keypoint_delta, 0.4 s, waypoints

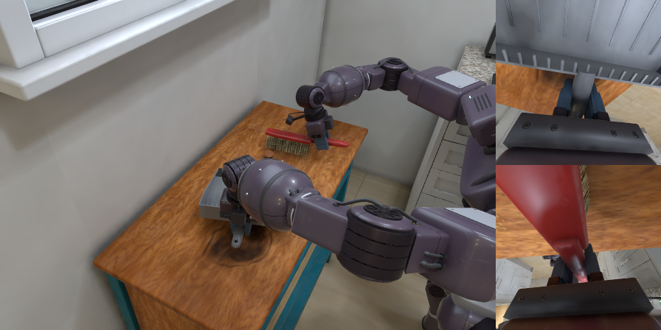R 255 726 1014, 34 93 -14, 36 1 93, 22. L -12 707 631, 0 100 0, 99 0 -17, 22. Camera 783, 0 63 78, 100 0 0

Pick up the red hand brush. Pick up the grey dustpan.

R496500500508500520492500480 L493538508476500501520500500
